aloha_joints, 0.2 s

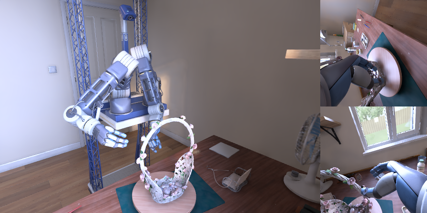R joints 15 56 -47 98 -66 -92 121, 717 -389 360, 39 82 -42, 90 -43 0, 44, tips 13 11 104, 20 68 105, 5 67 105, -8 34 55. L joints -53 47 -22 125 -30 -32 -15, 599 -135 170, 41 23 -88, -20 97 16, 14, tips 12 -21 104, 13 -57 106, 5 -37 62, -8 -34 56. Torso joints 643. Camera 1270 -669 678, -74 61 -30, 64 77 0
[-0.919, 0.817, -0.385, 2.182, -0.531, -0.553, -0.258, 0.17, 0.012, -0.021, 0.104, 0.013, -0.057, 0.106, 0.005, -0.037, 0.062, -0.008, -0.034, 0.056, 0.263, 0.978, -0.829, 1.713, -1.145, -1.613, 2.104, 0.55, 0.013, 0.011, 0.104, 0.020, 0.068, 0.105, 0.005, 0.067, 0.105, -0.008, 0.034, 0.055, 0.643]

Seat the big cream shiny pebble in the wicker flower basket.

[-0.916, 0.815, -0.382, 2.179, -0.536, -0.546, -0.254, 0.17, 0.013, -0.021, 0.105, 0.013, -0.058, 0.106, 0.005, -0.037, 0.062, -0.008, -0.034, 0.056, 0.309, 0.973, -0.842, 1.673, -1.178, -1.640, 2.132, 0.55, 0.013, 0.011, 0.104, 0.020, 0.068, 0.105, 0.005, 0.068, 0.105, -0.008, 0.034, 0.055, 0.642]
